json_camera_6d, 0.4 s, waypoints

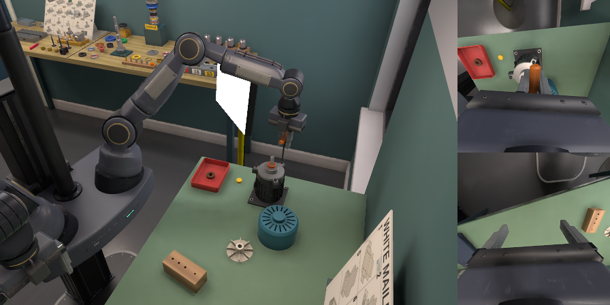R -380 281 717, 0 78 63, 52 -54 66, 110. L 186 -31 1173, 0 78 63, 87 31 -39, 16. Camera 1751, 0 -78 -63
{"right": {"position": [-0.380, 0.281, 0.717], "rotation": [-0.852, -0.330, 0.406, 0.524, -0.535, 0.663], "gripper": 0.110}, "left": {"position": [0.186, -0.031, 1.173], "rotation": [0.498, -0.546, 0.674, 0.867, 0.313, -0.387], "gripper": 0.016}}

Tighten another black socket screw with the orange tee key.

{"right": {"position": [-0.380, 0.281, 0.717], "rotation": [-0.852, -0.330, 0.407, 0.524, -0.536, 0.663], "gripper": 0.110}, "left": {"position": [0.187, -0.035, 1.169], "rotation": [0.731, -0.429, 0.531, 0.683, 0.462, -0.566], "gripper": 0.000}}
